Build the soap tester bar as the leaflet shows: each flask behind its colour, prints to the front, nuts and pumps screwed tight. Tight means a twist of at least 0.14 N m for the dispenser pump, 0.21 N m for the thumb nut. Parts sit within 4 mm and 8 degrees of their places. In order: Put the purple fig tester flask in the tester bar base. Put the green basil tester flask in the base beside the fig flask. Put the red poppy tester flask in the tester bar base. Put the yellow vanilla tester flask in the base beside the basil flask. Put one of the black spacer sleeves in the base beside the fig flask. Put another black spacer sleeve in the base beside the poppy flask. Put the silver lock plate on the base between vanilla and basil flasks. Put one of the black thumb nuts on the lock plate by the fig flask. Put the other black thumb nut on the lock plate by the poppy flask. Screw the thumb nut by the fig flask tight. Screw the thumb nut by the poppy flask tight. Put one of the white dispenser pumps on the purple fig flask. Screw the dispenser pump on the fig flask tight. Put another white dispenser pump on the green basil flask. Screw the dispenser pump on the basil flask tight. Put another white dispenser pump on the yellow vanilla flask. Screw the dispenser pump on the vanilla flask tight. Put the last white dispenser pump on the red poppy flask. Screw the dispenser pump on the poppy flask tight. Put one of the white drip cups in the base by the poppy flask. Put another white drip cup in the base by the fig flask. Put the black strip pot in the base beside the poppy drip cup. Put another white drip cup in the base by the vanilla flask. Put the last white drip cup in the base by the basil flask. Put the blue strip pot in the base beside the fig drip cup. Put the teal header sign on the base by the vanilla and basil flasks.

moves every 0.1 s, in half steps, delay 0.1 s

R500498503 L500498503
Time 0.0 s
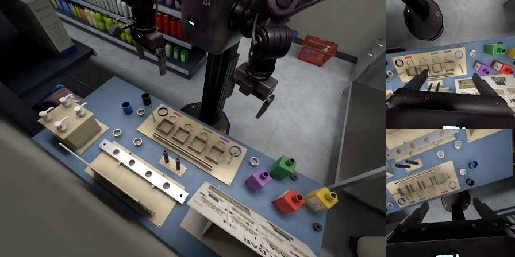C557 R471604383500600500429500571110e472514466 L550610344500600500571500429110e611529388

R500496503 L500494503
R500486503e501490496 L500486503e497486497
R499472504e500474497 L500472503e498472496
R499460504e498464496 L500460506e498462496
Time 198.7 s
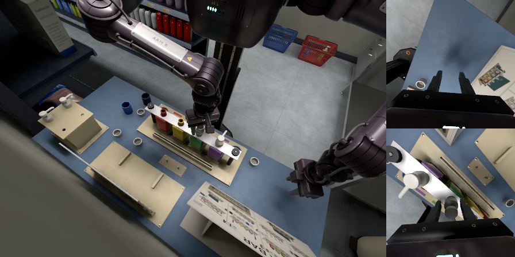C557 R517649342500600501405500469046e452554365 L599659291500600500486500401041e642548335

R497444503500392500500e506420490
R499454504500392500500e505440497
R500472503500398500500e511454496
R499490502500404500500
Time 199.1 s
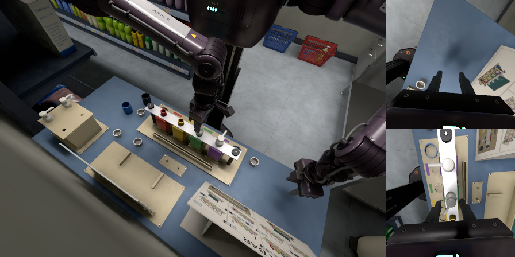C557 R517638342500600500457500410046e453539364 L599659291500600500486500401041e642548335

R496498502500404500500
R497500503500404500500
R500500503500404500500
R500498503500406500500
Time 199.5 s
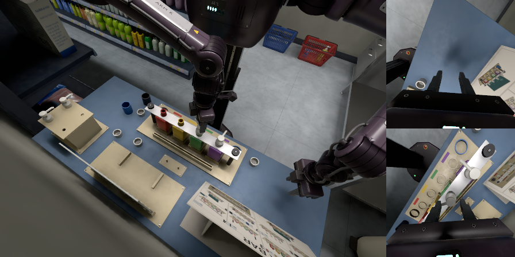C557 R516638342500600500528500404046e455532363 L599660291500600500486500401041e642548335

R499498502498406499500
R497498503498406499500
R499498504500404500500
R499504502500404500500
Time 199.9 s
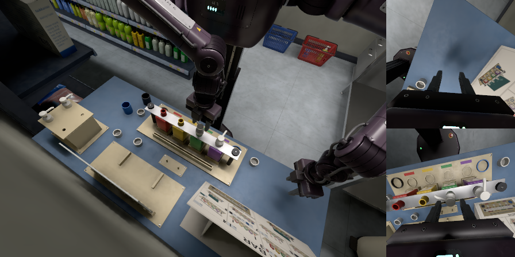C557 R516638342500600500584500446046e458527363 L599659291500600500486500401041e642548335

R500524503500404500500
R500546503498402499500e536500489
R499552502498402499500e539500489
R499542502498410499460e530512489
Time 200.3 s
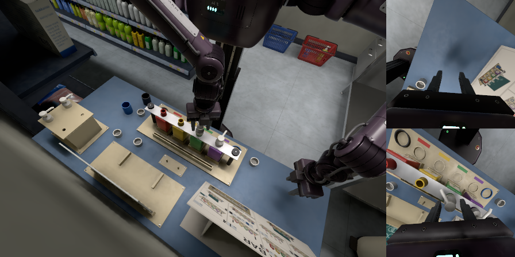C557 R517645342500600500598500518046e464524362 L599660291500600500486500401041e642548335

R500522503500444500460e514512493
R499506502500480500460
R497500503500496500460
R499498504498500499467
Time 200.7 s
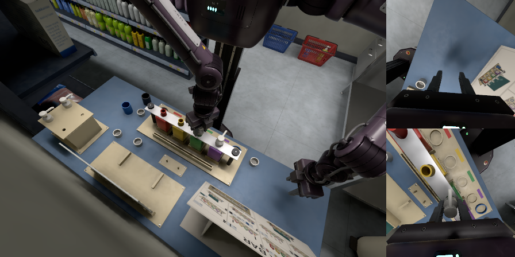C557 R517649341500600500586500550032e468526360 L599659291500600500486500401041e642548335

hold
R499498504500502500500
hold
hold
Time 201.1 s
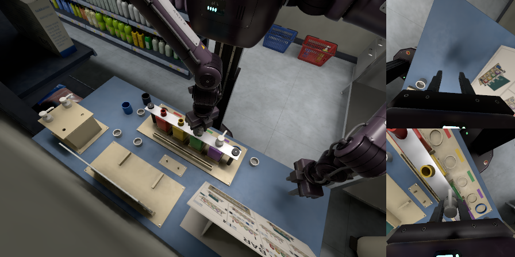C557 R517649342500600500587500550032e468525360 L599659291500600500486500401041e642548335

R500500503500544500500
R500500503500586500500
R497500503500600500500
R497500503500602500500e477534502
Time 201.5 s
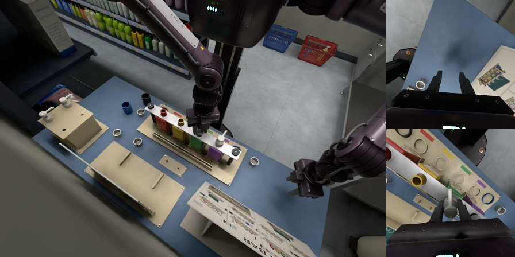C557 R517649342500600500599500511032e465529360 L599659291500600500486500401041e642548335

R499500504500602500500
R499500504500604500500
R499500504500602500500
R499500504501602498500e483534504
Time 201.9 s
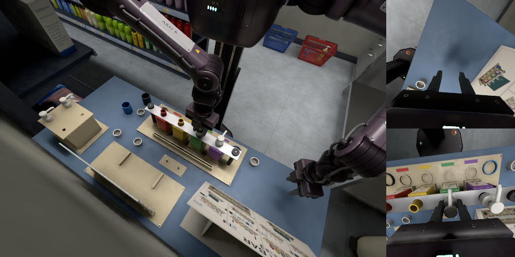C557 R516649342500600500578500437032e459537361 L599660291500600500486500401041e642548335

R499500504501602498500
R502500504500602500500
R502500504500602500500e490530505
R500500503501602498500
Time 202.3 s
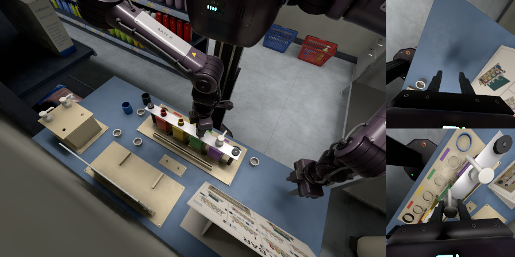C557 R516649342499600499512499401032e455544363 L599660291500600500486500401041e642548335

R500500503501602498500
R502500504501602498500
R502500504501602498500e493530508
R502500504498602499500e497510503
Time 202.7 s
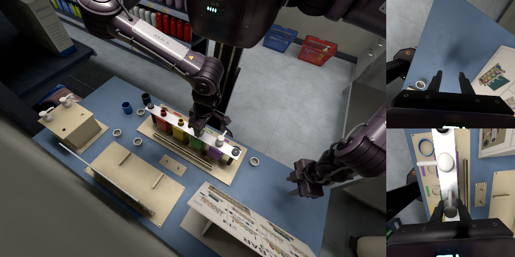C557 R516650342499600500439500421032e453551364 L599659291500600500486500401041e642548336

R502500504498604499500e499504502
R500500503501596498514
R500500503501558498500
R500500503500520497500
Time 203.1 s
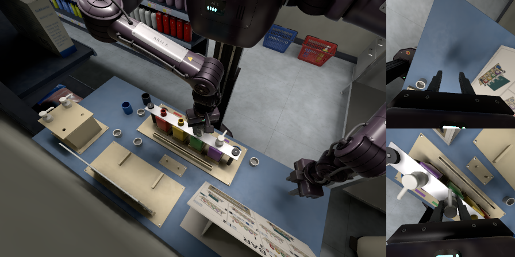C557 R517650342499600500402499481032e453554365 L599659291500600500486500401041e642548335

hold
hold
R497498503500500500500
hold
R499498502
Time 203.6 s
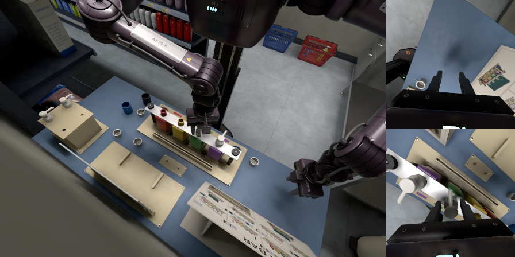C557 R517650342500600500401500485046e452555366 L599659291500600500486500401041e642548335

hold
hold
R500474503500464500500e504470493
R500450503500428500500e506430487
R499446504500416500500e508420488
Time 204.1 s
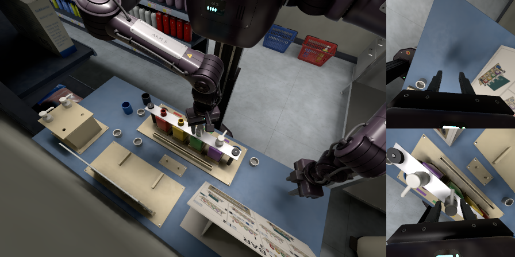C557 R517646342500600500406500466046e452553365 L599659291500600500486500401041e642548335

R499454504500414500500e505438494
R499472504500406500500e508456497
R497490503500398500500
R497500503500394500500
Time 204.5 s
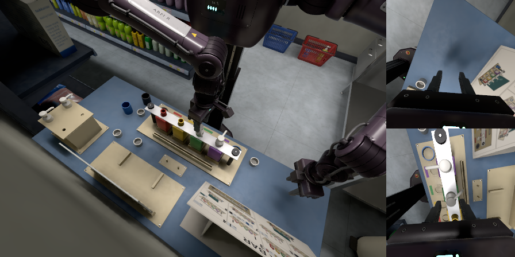C557 R517638342500600500449500414046e453538364 L599660291500600500486500401041e642548335

R497498500500394500500
R499498502500394500500
R500498503500392500500
R499500504500392500500
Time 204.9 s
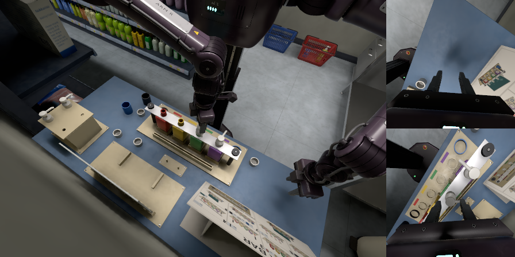C557 R517638342500600500528500404046e456533363 L599659291500600500486500401041e642548335

R499498502498394499500
R499498502498394499500
R499498504500394500500e525466498
R500500503500394500500
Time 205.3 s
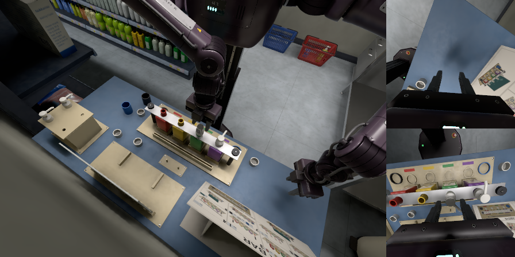C557 R517638342500600500589500454046e459527363 L599659291500600500486500401041e642548335

R500498503500392500500
R500498503498392499500
R499498502498394499500e530466502
R497498503500394500500
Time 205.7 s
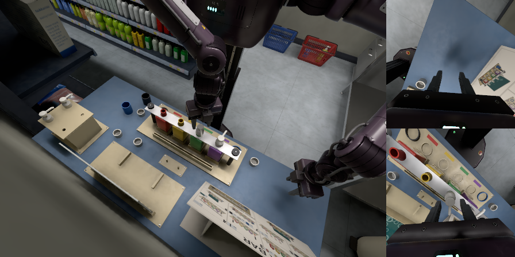C557 R517638342500600500594500534046e464519363 L599659291500600500486500401041e642548335

R499498504500394500500
R500500503500394500500e508496499
R500500503500394500500e498506499
R497498503500394500500e498504499
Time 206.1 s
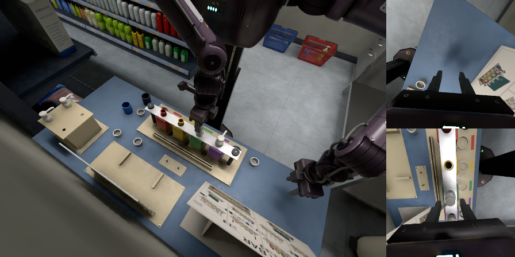C557 R517638342500600500541500591046e469514363 L599660291500600500486500401041e642548335

R497498503500392500500e497506497
R500500503501392498500e501502498
R500500503500394500500e506500500
R499498504500394500500e504504498
